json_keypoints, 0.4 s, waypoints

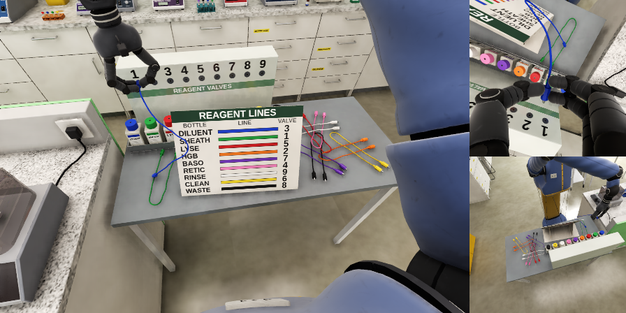R 773 109 1126, 0 -6 -100, -21 98 -6, 5, tips 0 -16 158, 15 10 160, -15 11 160. Base. Camera 132 -21 1508, 62 -16 -77, -25 -97 0
{"arm": {"points": [773.1, 116.5, 1245.5, 775.9, 96.7, 1126.5, 770.8, 120.9, 1124.9], "thumb": [0.0, -16.5, 158.4], "index": [15.2, 10.0, 159.7], "middle": [-15.2, 11.4, 159.9]}, "base": [0.0, 0.0, 0.000]}

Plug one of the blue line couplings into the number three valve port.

{"arm": {"points": [850.8, 41.6, 1196.7, 850.0, 31.2, 1076.7, 848.2, 51.2, 1076.7], "thumb": [0.0, -5.1, 151.9], "index": [15.2, 1.1, 154.3], "middle": [-15.2, 1.6, 154.5]}, "base": [-0.1, 0.2, 0.000]}
